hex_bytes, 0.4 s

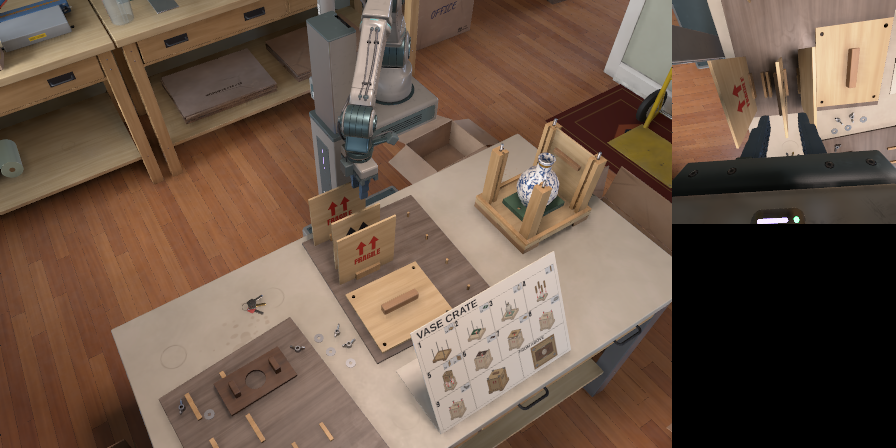R 7 1048 988, -1 100 1, 44 1 -90, 34. Base. Camera 1361, -4 77 64, 100 5 0

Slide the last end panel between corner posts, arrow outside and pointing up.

76E7E594E8038017ABB1A800800800
